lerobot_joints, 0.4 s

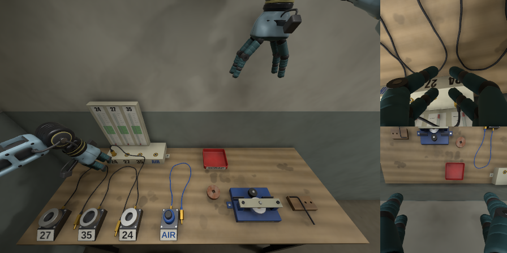R joints 140 13 -132 42 -40 110 109, 532 -203 457, 0 0 -100, 0 100 0, 112, tips 19 -66 131, 19 66 131, -19 66 131, -19 -66 131. L joints 84 85 -91 113 -94 72 104, 444 370 102, 18 -9 -98, 25 97 -4, 14, tips 19 15 131, 19 -15 131, -19 -15 131, -19 15 131. Torso joints 723. Base. Camera 138 1 581, 75 -1 -66, -1 -100 0
{"right_j1.pos": 139.6, "right_j2.pos": 13.4, "right_j3.pos": -132.4, "right_j4.pos": 42.4, "right_j5.pos": -39.6, "right_j6.pos": 109.9, "right_j7.pos": 109.3, "right_grip.pos": 100, "right_thumb_x.pos": 18.6, "right_thumb_y.pos": -65.8, "right_thumb_z.pos": 131.2, "right_index_x.pos": 18.6, "right_index_y.pos": 65.7, "right_index_z.pos": 131.2, "right_middle_x.pos": -18.6, "right_middle_y.pos": 65.7, "right_middle_z.pos": 131.2, "right_ring_x.pos": -18.6, "right_ring_y.pos": -65.7, "right_ring_z.pos": 131.2, "left_j1.pos": 83.5, "left_j2.pos": 84.8, "left_j3.pos": -90.7, "left_j4.pos": 112.9, "left_j5.pos": -93.7, "left_j6.pos": 72.2, "left_j7.pos": 104.3, "left_grip.pos": 13, "left_thumb_x.pos": 18.6, "left_thumb_y.pos": 15.4, "left_thumb_z.pos": 131.1, "left_index_x.pos": 18.6, "left_index_y.pos": -15.3, "left_index_z.pos": 131.3, "left_middle_x.pos": -18.6, "left_middle_y.pos": -15.2, "left_middle_z.pos": 131.4, "left_ring_x.pos": -18.6, "left_ring_y.pos": 15.2, "left_ring_z.pos": 131.1, "t1.pos": 722.8, "forward.pos": 0.0, "left.pos": 0.0, "turn_left.pos": 0.0}

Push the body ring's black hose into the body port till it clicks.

{"right_j1.pos": 139.5, "right_j2.pos": 13.6, "right_j3.pos": -132.2, "right_j4.pos": 42.6, "right_j5.pos": -39.7, "right_j6.pos": 109.8, "right_j7.pos": 109.4, "right_grip.pos": 100, "right_thumb_x.pos": 18.6, "right_thumb_y.pos": -65.8, "right_thumb_z.pos": 131.2, "right_index_x.pos": 18.6, "right_index_y.pos": 65.7, "right_index_z.pos": 131.2, "right_middle_x.pos": -18.6, "right_middle_y.pos": 65.7, "right_middle_z.pos": 131.2, "right_ring_x.pos": -18.6, "right_ring_y.pos": -65.7, "right_ring_z.pos": 131.2, "left_j1.pos": 87.7, "left_j2.pos": 75.9, "left_j3.pos": -96.4, "left_j4.pos": 113.8, "left_j5.pos": -87.0, "left_j6.pos": 88.8, "left_j7.pos": 118.5, "left_grip.pos": 14, "left_thumb_x.pos": 18.6, "left_thumb_y.pos": 15.9, "left_thumb_z.pos": 131.3, "left_index_x.pos": 18.6, "left_index_y.pos": -15.8, "left_index_z.pos": 131.6, "left_middle_x.pos": -18.6, "left_middle_y.pos": -15.1, "left_middle_z.pos": 131.4, "left_ring_x.pos": -18.6, "left_ring_y.pos": 15.1, "left_ring_z.pos": 131.1, "t1.pos": 723.1, "forward.pos": 0.0, "left.pos": 0.0, "turn_left.pos": 0.0}
